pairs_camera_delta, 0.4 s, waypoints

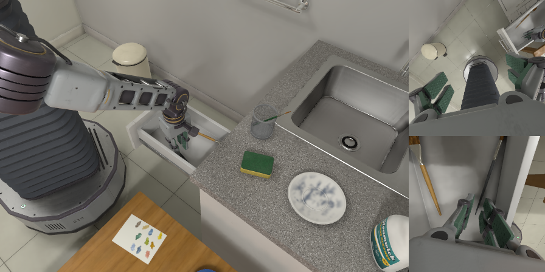R -87 28 974, 1 59 81, -79 50 -35, 22. L -255 -527 824, 0 59 81, 47 71 -52, 112. Camera 1500, -1 -59 -81

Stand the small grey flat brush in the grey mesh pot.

R: position x=-1 y=+14 z=+14 rotation rx=+0.0 ry=+0.2 rz=+0.5 | L: position x=+0 y=+0 z=+0 rotation rx=+0.0 ry=+0.1 rz=+0.0
